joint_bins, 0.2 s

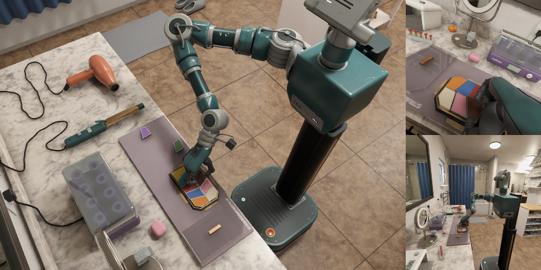R joints 89 53 -118 131 -155 54 -72, 445 -64 27, 0 31 -95, 100 3 1, 23, tips 17 21 107, 17 72 108, 7 45 63, -10 43 56, -22 42 51. Torso joints 724. Base. Camera 743 355 1047, -33 -46 -82, -82 57 1

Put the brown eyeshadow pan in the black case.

126 128 128 127 126 128 129 19 128 128 128 128 128 128 128 128 128 128 128 128 128 128 128 128 128 128 128
